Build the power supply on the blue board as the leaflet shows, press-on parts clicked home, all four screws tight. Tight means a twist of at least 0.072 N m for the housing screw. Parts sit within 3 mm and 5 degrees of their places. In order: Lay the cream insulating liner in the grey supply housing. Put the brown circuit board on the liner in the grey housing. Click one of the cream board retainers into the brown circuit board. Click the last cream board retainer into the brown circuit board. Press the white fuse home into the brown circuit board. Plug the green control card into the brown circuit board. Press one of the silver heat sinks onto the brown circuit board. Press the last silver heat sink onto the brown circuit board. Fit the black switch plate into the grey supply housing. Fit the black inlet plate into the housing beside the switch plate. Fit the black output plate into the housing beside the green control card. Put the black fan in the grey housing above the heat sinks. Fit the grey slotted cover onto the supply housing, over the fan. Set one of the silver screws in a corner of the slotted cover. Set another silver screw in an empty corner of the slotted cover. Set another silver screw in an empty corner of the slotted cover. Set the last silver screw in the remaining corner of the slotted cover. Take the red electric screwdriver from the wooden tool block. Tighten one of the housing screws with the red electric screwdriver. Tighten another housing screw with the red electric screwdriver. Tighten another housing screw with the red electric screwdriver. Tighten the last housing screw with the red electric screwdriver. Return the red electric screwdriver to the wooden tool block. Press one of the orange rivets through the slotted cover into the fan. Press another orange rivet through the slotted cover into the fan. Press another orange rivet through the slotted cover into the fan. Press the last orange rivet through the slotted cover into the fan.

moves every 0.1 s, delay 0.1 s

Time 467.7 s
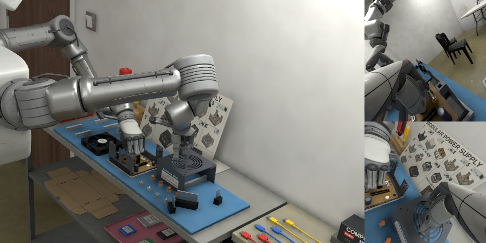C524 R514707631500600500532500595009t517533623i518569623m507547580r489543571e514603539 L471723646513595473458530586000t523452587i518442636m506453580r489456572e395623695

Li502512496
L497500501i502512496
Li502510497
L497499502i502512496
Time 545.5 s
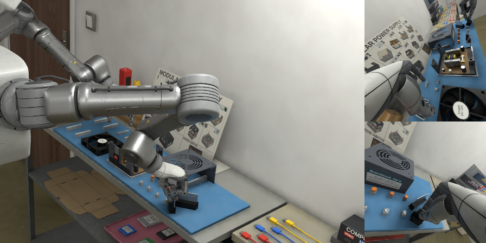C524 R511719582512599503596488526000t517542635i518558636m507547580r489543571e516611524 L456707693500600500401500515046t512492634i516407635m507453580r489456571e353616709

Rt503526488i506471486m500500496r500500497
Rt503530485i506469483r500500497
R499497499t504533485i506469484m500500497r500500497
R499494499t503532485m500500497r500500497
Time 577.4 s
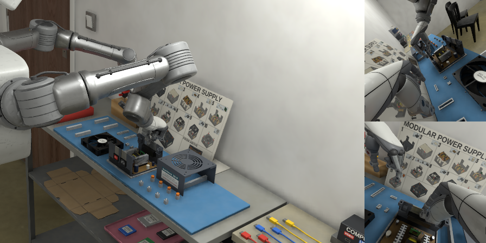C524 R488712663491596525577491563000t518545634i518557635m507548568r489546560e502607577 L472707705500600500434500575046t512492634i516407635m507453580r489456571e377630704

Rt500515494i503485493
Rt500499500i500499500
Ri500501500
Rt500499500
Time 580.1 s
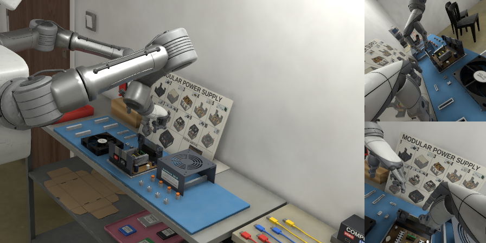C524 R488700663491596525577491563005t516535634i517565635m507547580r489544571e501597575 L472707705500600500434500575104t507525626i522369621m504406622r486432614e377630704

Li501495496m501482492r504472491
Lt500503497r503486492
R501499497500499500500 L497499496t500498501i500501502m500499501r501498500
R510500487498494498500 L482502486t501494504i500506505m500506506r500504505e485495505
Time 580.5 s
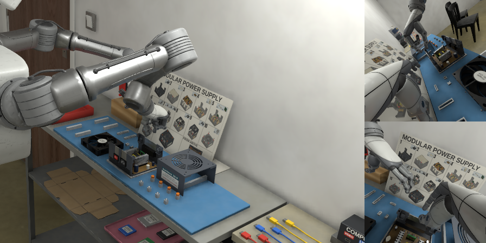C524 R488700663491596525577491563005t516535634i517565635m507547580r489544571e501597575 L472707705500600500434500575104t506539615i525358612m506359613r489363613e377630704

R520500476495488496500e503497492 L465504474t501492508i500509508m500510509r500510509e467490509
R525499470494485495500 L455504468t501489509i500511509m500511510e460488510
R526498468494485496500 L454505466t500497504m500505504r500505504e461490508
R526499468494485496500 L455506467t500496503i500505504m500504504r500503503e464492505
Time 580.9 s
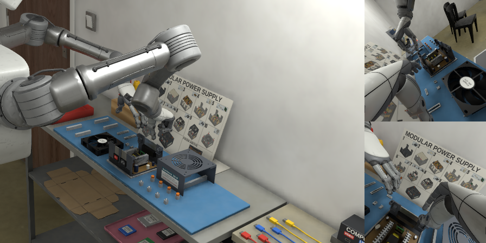C524 R494701655492598518567492574005t516535634i517565635m507547580r489544571e503593568 L460709697500600501434500575104t506530623i525366620m506368622r489369619e365625708

R526501470494485496500 L457507469i500501501m501500500e467493503
R526501470494485495500 L463510474t499497501i500502500m500502501e473495501
R526500470494485495500 L471513479t500503499i500500501m500501501e484501501
R525500470494486496500 L483519487t500499500i500501502
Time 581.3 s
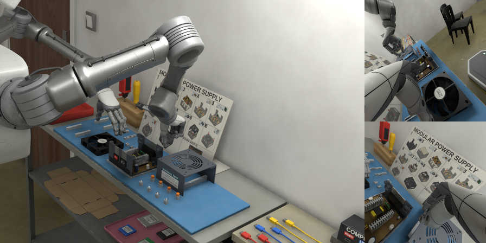C524 R505701642496600508549495587005t516535634i517565635m507547580r489544571e503586561 L442712686501600501434500575104t507526626i525371624m507371625r489371622e350621710

R523500472494487496500 L494522494t499495502i500503502m500502501
R515501481496491497500 L498517498t500502499i500502501m500501500
L500505499t500501499
R500500498 Lm500499500
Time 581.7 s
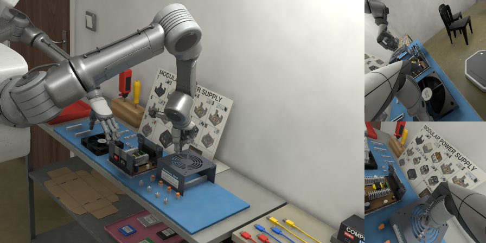C524 R514701631500600501532499595005t516535634i517565635m507547580r489544571e501579560 L437720682500600500434500575104t507524627i525374626m507373626r489372622e348624710

hold
hold
hold
hold
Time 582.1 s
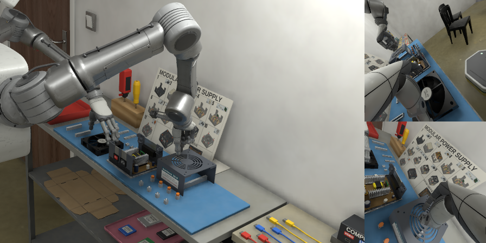C524 R514702631500600500532500595005t516535634i517565635m507547580r489544571e500579561 L437720682500600500434500575104t507525626i525373625m507372626r489372622e348624710

hold
hold
R498499499
hold
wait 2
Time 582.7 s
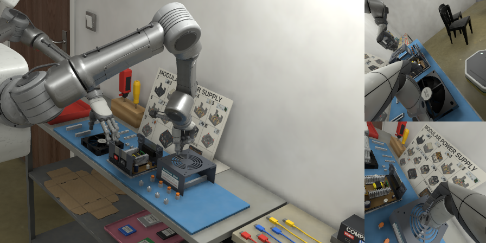C524 R514702631500600500532500595005t516535634i517565635m507547580r489544571e500578561 L437720682500600500434500575104t507525626i525373625m507372626r489372622e348624710

Re492500508 L501507500
L501514500500499501500
L500517500
L501513499500500500500
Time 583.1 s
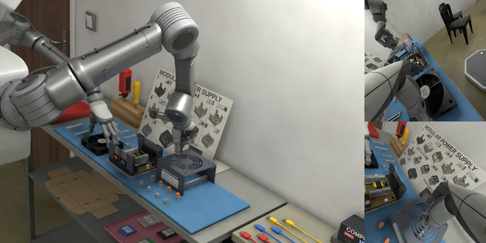C524 R514702631500600500532500595005t516535634i517565635m507547580r489544571e499578562 L438724683499600500434500575104t507525626i525373625m507372626r489372622e349627710

L500508498
hold
L499499499
hold
Lt500498500i500501501m500502501r500503502
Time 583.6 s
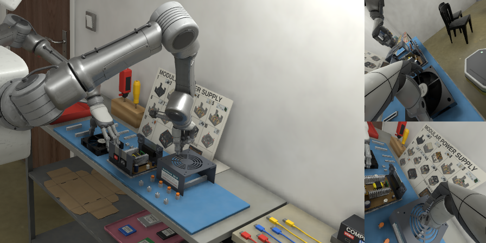C524 R514702631500600500532500595005t516535634i517565635m507547580r489544571e499578562 L438727683500600500434500575104t507525626i525373625m507372626r489372622e350630710

Lt501494502i500505504m500506504r500506504
Lt501491504i500508506m500509506r500509506
Lt501490506i500510507m500511507r500511506
Lt501491505m500511506r500511505
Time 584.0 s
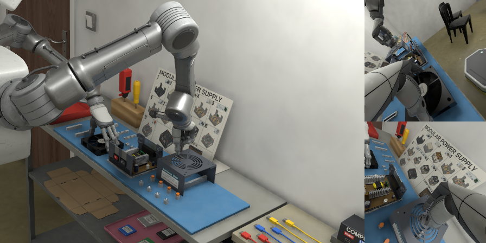C524 R514702631500600500532500595005t516535634i517565635m507547580r489544571e499578562 L438727683500600500434500575104t508518629i525377630m507379631r489379627e350630710

Lt500498501i500500499m500500499r500506503
Lt499500499i500510503m500500499r499500500
Lt499491502i500514504m500502499r500501500
Lt499484504i500517505m500507501r500502501
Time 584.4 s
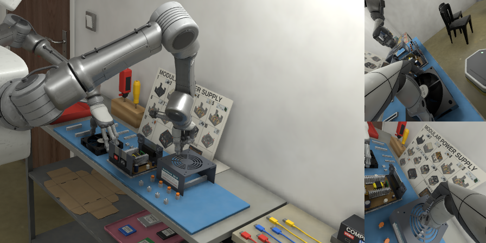C524 R514702631500600500532500595005t516535634i517565635m507547580r489544571e499578562 L438727683500600499434501575104t508519629i525380632m506382632r489383630e350630710

Lt499482505i499513504m500506501r500503501
L498501500t499482504i499512503r500503501
L498498500t499483504i499511503m500502500r500503501
L498493500t499483504i499511503
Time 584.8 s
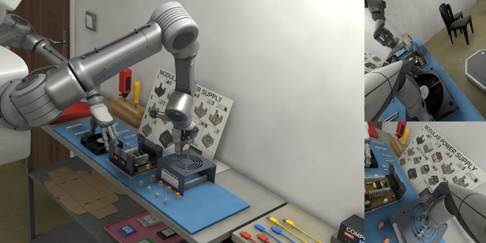C524 R514702631500600500532500595005t516535634i517565635m507547580r489544571e499578562 L438726682500600499434501575104t508518629i525382633m506385633r489385630e349630710

L499486500t499485504i499512503
L500478499t499485504i499511503r500503501
L500470498t499484504i499511503e499482500
L500463498t500484504i499510502
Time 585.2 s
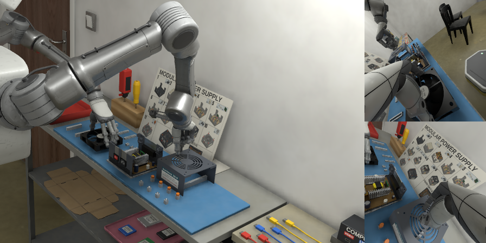C524 R514702631500600500532500595005t516535634i517565635m507547580r489544571e499578562 L438720683500600500434500575104t508519629i525382633m506385633r489385631e348627710

L500460498t500483504i499510502r500503501
L501461498t500483504i499510502
L505465495t500483504i499510502
L510469491t500484504i499510502r500504501e508486499
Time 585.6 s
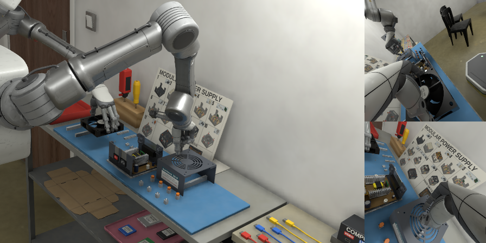C524 R514702631500600500532500595005t516535634i517565635m507547580r489544571e499578562 L438704683500600500434500575104t508518629i525382633m506385633r489385631e345618710

L517475485t500484504i499509502e517488499
L523482479t500483504i499509502e526490498
L529490473501500501500t500483504e535495497
L534494470t500483504i499509502e541498496
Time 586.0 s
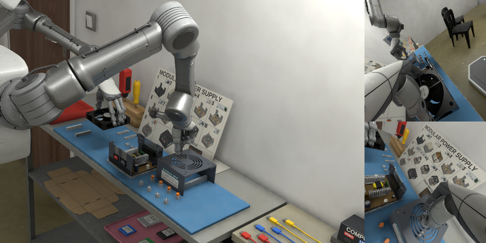C524 R514702631500600500532500595005t516535634i517565635m507547580r489544571e499578562 L446696676499600500434500575104t508518629i525382633m506385633r489386631e350612709

L537497467501500500500t500483504i499509502
L538499466501500500500t500483504i499509502
L539499465501500500500t500483504i499509502
L538499466501500500500t501483504i499509502e547501487
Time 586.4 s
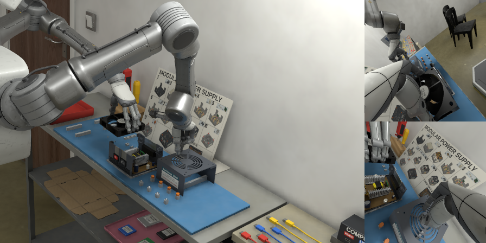C524 R514702631500600500532500595005t516535634i517565635m507547580r489544571e499578562 L461695662498600501434497575104t508518629i525382633m506385633r489385631e367611706

L531504472t501483504i499508502m500503501e541503487
L522509479t501483504
L510518489501500499500t501483504
L502522496t501483504
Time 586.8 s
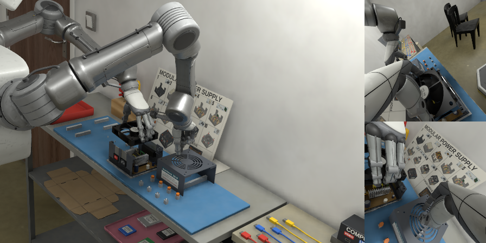C524 R514702631500600500532500595005t516535634i517565635m507547580r489544571e499578562 L473698651497600502434496575104t508518630i525382633m506385633r489385631e383612700

L499517500t501483504
Lt501483504
Lt501483504i499508502
Lt501483504
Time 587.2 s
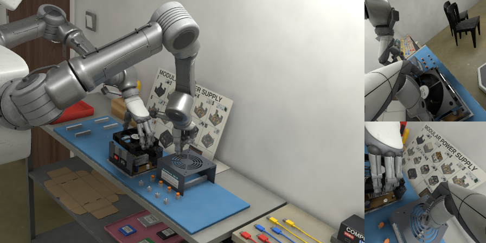C524 R514702631500600500532500595005t516535634i517565635m507547580r489544571e499578562 L473704651497600503434496575104t508518630i525382633m506385633r489385631e385616700

Lt501483504
Lt501483504i499508502
Lt501483504
L500499500498499500500t501482505i499507502
L501499500497499500500t501482505
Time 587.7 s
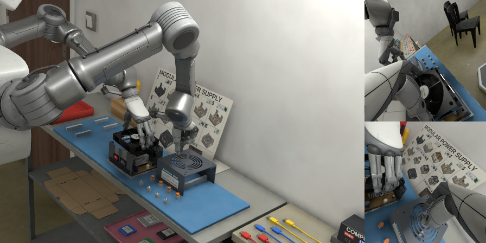C524 R514702631500600500532500595005t516535634i517565635m507547580r489544571e499578562 L473703651498600503434496575104t508518630i525382633m506385633r489385631e385616700

L501499500498499500500
Lt502480505
hold
hold
L498498498500500501500t502481505i499506502
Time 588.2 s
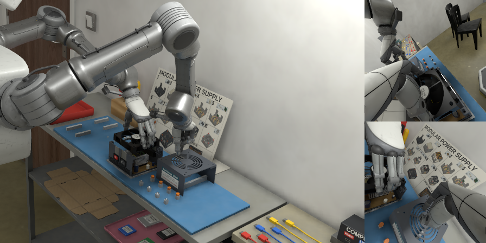C524 R514702631500600500532500595005t516535634i517565635m507547580r489544571e499578562 L474704651497600500433498574104t508518630i525382633m506385633r489385631e385617700

hold
L499498498
hold
hold
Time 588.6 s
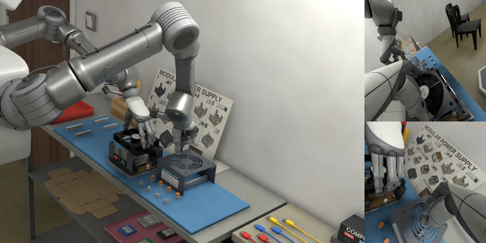C524 R514702631500600500532500595005t516535634i517565635m507547580r489544571e499578562 L474703651496600500433498574104t508518630i525382633m506385633r489385631e385617700

hold
L499501500
L499503500500500499500
L499504499
L499503499
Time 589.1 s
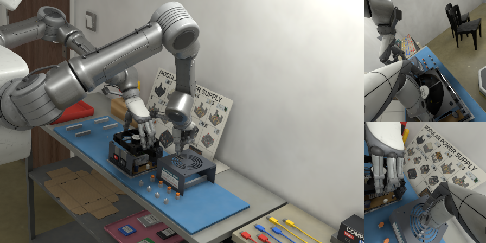C524 R514702631500600500532500595005t516535634i517565635m507547580r489544571e499578562 L474704651497600500433498574104t508518630i525382633m506385633r489385631e385617700

L500502498
L500501498
L500501498
L500502498
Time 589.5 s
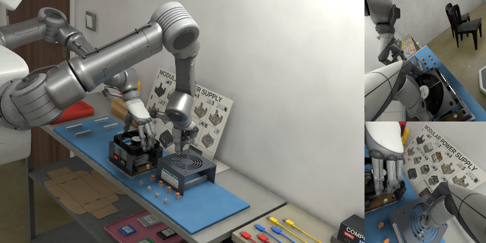C524 R514702631500600500532500595005t516535634i517565635m507547580r489544571e499578562 L474706651497600500433498574104t508518630i525382633m506385633r489385631e386618700

L499502499
L498503499499500499500
L498504500
L498504500499500499500
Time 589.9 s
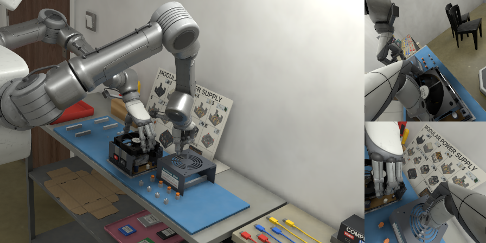C524 R514702631500600500532500595005t516535634i517565635m507547580r489544571e499578562 L474707651498600499433499574104t508518630i525382633m506385633r489385631e386620700

Lt503480505
hold
hold
L498501499500500499500e500503500
L498504500499500498500e501505500
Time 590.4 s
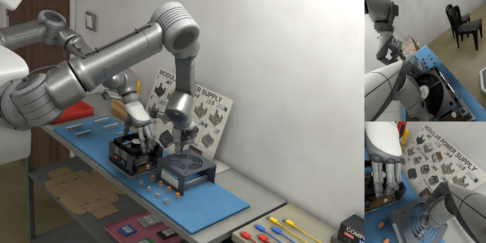C524 R514702631500600500532500595005t516535634i517565635m507547580r489544571e499578562 L474708651498600498433500574104t508518630i525382632m506385633r489385631e385621700

L498505500
R499499499 L499505500
L499505499
L499505499
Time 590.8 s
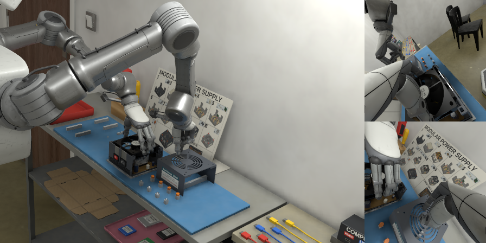C524 R514702631500600500532500595005t516535634i517565635m507547580r489544571e499578562 L474710651500600497433502574104t508517630i525382633m506385633r489385631e385622700

L499504499
hold
L499500499
hold
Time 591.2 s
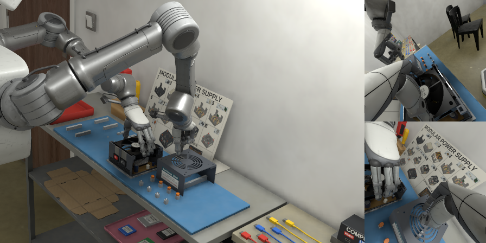C524 R514702631500600500532500595005t516535634i517565635m507547580r489544571e499578562 L474712651500600497433502574104t508517630i524382632m506385633r489385631e385623700

Lt502485504i500502501r501504501
Lt501495502i500501501m500501500r500501500
Lt500501500i500499500m500499500r500499500
hold
Lt500500499i500499499m500499499r500499499
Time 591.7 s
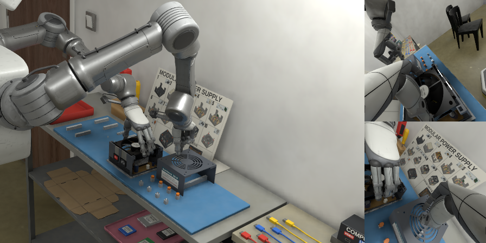C524 R514702631500600500532500595005t516535634i517565635m507547580r489544571e499578562 L474712651500600497433502574104t508518630i524381632m506384633r489384630e385623700

Lt500500499m500499499
Lt500502498i500494497m500497498r500497498
Lt499506497i500491495m500493496r500492495
Lt499507497i500492493m500492495r500492495
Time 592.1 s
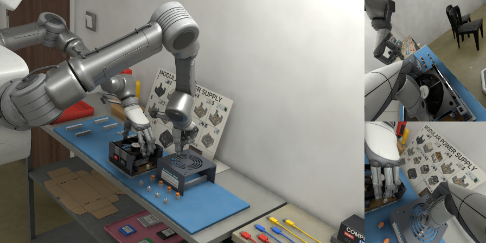C524 R514702631500600500532500595005t516535634i517565635m507547580r489544571e499578562 L474712651500600497433502574104t508520628i524381632m506382632r489382629e385623700

Lt500503499i500493494m500495497r500493495
L499499499t500499500i501496496
Li501500499r500499499
Li500502501m500499500
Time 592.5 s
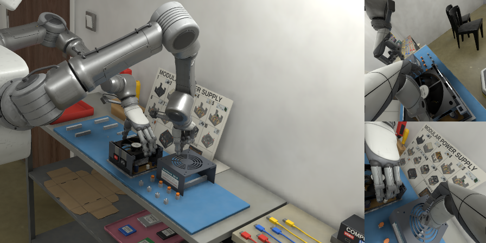C524 R514702631500600500532500595005t516535634i517565635m507547580r489544571e499578562 L474712651500600497433502574104t507525626i525372626m507375628r489374623e385623700

hold
L499498499
L499492499
L499484499
L499474499
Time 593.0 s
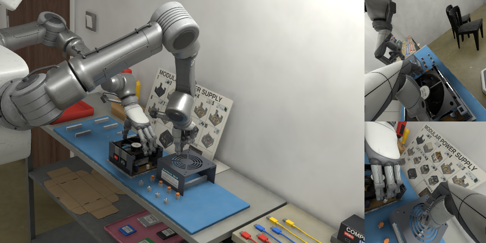C524 R514702631500600500532500595005t516535634i517565635m507547580r489544571e499578562 L474710651500600497433502574104t507523626i525374627m507374628r489374623e385623700

L498470499
L499478499
hold
hold
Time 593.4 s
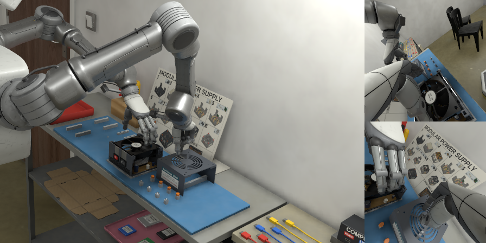C524 R514701631500600500532500595005t516535634i517565635m507547580r489544571e499578562 L474701651500600497433502574104t507523626i525374627m507374628r489374623e383617701

L499499500
Li500501500
Lt500499501i499502502m499508501r500502501
Lt500495503i496506504m498535500r499520503
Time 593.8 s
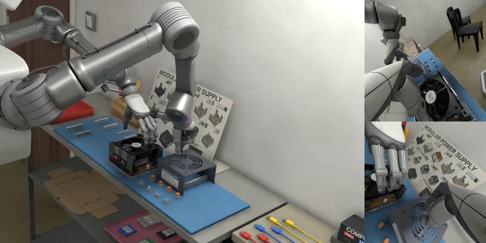C524 R514702631500600500532500595005t516535634i517565635m507547580r489544571e499578562 L474701651500600497433502574104t507523626i525375627m507374628r489374623e383617701

Lt501489505i493510506m499567478r499564490
Lt501489506i493511506m501566456r500577462
Lt501491504i496508504m502540457r501556447
Lm501512478
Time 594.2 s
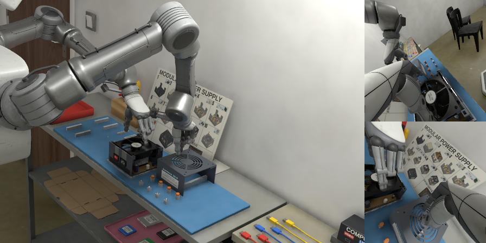C524 R514702631500600500532500595005t516535634i517565635m507547580r489544571e499578562 L474701651500600497433502574081t508513632i517384633m506447597r488448601e383617701

Lt500498501m500502493r501503486
Lm500501496r501500494
Ri500501500
Rt501507500i499512502m500499505r500499502
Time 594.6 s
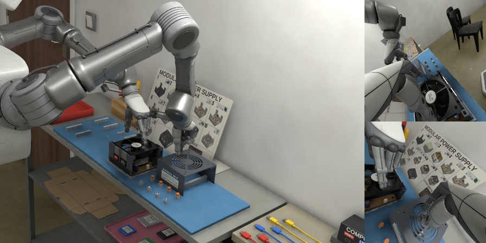C524 R514702631500600500532500595005t516535634i517565635m507547580r489544571e499578562 L474701651500600497433502574073t509510633i517388634m506452582r489457573e383617701

Rt505530494i499543499m499509532r500498517
Rt510552481i503570484m497555555r497527552
Rt512558470i509569472m497603534r493583551
Ri507546473m499602501r493606519
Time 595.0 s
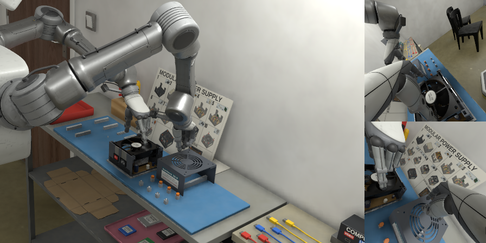C524 R514702631500600500532500595009t523573625i518621630m505575630r488552610e499578562 L474701651500600497433502574074t509510633i517388634m507453581r489457571e383617701

Rt505522481i508517487r495582486
Rt501505496i505506495m501519487
Rt499497501i500490509m500499500r499511491
Rt497486503i492460525m499455519r501480512
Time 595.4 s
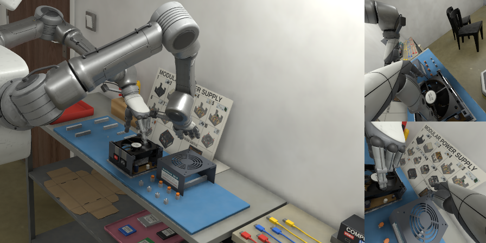C524 R514702631500600500532500595037t530602604i527651609m504659617r481651611e499578562 L474701651500600497433502574074t509510633i517388634m507453581r489457571e383617701

Rt496471494i491425529m500405502r505423515
Rt494454481i495417515m503400462r508395478
Rt495455480i500438502m504437449r507420449
Rt496462474i503457499r504468449
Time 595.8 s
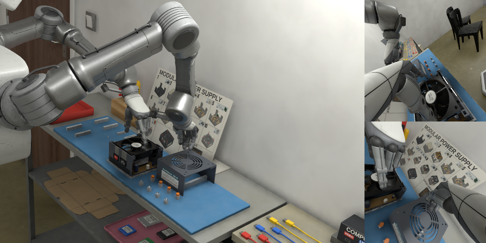C524 R514702631500600500532500595000t526583616i513597638m505554605r487556610e499578562 L474701651500600497433502574074t509510633i517388634m507453581r489457571e383617701

Rt497466471i504465497
Rt497466471i504467498m500499497r500500492
Ri503479496m500499497
Rt501492470m500500495
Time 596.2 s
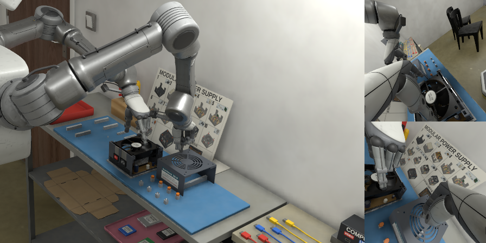C524 R514702631500600500532500595000t521553606i517564637m507547584r489543572e499578562 L474701651500600497433502574074t509510633i517388634m507453581r489457571e383617701

Rt500496494i501495497
R503499501501504502500t500498497i501495499m500500498 L506499491502500498500t501495501i500507501e511496495
R512498505503510504500m500501500 L519497476505500495500t501491501i499511501
R519497508504515506500i500496499 L528496463507499492500t502489501i500513501
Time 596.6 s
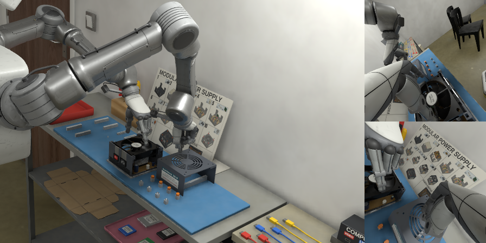C524 R515701632498600501536499593000t522546589i518556635m507547580r489543572e499578562 L476701649502600499433502574068t509507634i517392635m507453581r489457571e384616701

R521496508505517507500t500500499i500497499 L531496458508499491500t502490500i500505500
R520495510506517507500t500501499i500497499 L530495458508499491500t501496500i500505500
R520496510506517506500 L530495459507499491500t501497500
R519496510505517506500i500498500 L530496460507499491500t500499500i500501500
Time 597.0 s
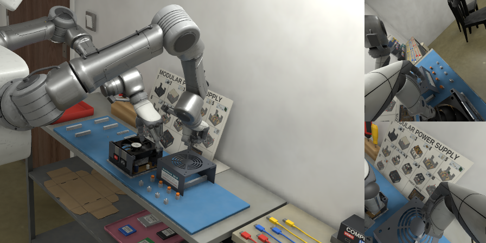C524 R524700636490599510557497582000t522546587i519553634m507548580r489543572e499580563 L489699632513599510432502574053t511497634i516402635m507453581r489457571e397615693

R518497509505517506500e502509505 L530496461508499491500t500494500i500505500m500500498r500500498
R517497509505516505500t500501500e510515495 L525498466507499491500t500499500i500501500m500500499r500500501
R517497506505514505500i501497499e515518487 L518502476505499493500t500499500i500502500r500500501
R514497505505512505500e514518487 L511506484503500496500i500498500m500500501
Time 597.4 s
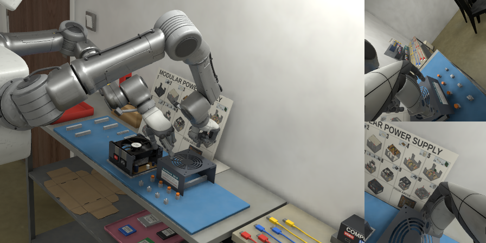C524 R532699640485597520575498566000t522547587i519551634m507548580r489543572e501583563 L500698618524595519432502573048t511494634i516405635m507453580r489457571e408625685

R511499506504511504500e512518491 L507510490502500497500
R509504506504510504500i500499500e511520494 L502517495
R508510505503508503500e509522499 L499518499
R503518503502505502500e509525501
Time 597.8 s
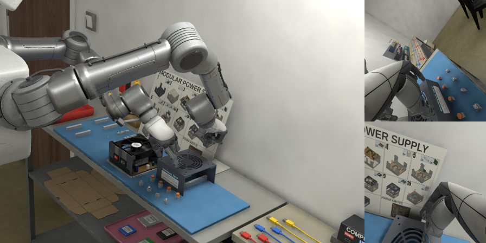C524 R538700643483594528585500553000t522548587i519549633m507548580r489543572e506589558 L503704614526594521432503573049t511494634i516404635m507453580r489457572e412632681

R499517501i500500501e507522501
R498509499i500501501
Ri499503501 L498499499
hold
